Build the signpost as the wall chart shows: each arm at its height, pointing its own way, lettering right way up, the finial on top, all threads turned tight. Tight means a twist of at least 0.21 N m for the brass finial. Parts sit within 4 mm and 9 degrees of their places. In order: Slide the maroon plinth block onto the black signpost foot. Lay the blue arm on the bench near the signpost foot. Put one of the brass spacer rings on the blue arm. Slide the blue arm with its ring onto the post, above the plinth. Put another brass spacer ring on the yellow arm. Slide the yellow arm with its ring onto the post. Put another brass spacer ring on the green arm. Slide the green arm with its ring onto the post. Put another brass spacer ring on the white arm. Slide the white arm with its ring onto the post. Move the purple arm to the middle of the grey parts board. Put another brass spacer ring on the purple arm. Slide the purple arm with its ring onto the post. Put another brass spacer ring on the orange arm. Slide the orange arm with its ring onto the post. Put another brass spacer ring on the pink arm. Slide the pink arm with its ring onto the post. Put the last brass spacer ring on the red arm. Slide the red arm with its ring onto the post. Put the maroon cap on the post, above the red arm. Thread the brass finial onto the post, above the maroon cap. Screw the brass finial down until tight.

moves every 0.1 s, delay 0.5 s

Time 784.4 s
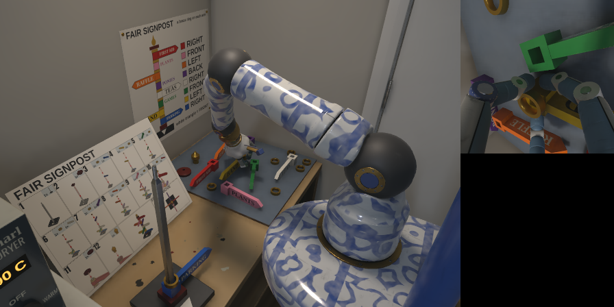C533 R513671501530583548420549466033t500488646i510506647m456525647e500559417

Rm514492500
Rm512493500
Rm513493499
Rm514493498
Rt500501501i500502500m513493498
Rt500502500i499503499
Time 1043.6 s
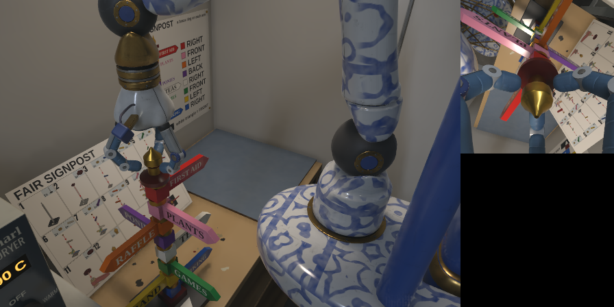C533 R468583365501600501413500548038t500473632i523514633m476513632e544499379

R500499500500438500500
R500500500500438500500
R500500500500438500500
R500500500500439500500
R500499499500439500500
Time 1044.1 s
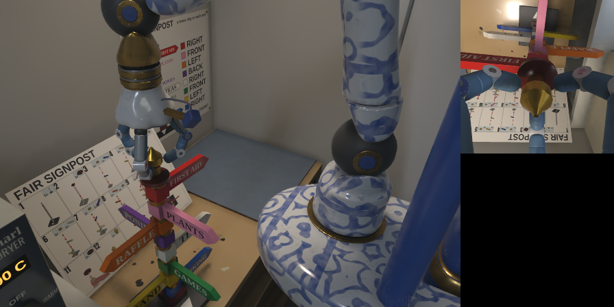C533 R468583365499600501418500443038t500473632i523514633m476513632e545498380

R500499500500438500500
R500500500500438500500
R500500500500439500500
R501500500500452500500
R501500500500475500500
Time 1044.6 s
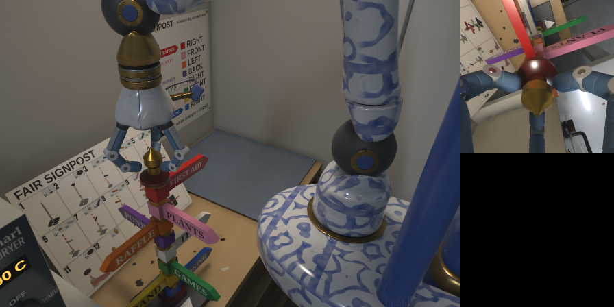C533 R467583365499600500516500401038t500473632i523514633m476513632e545498380

hold
hold
Rt500503500i498499500m502499500
Rt500509500i493496500m507496500
Rt500502500i497498500m503499500
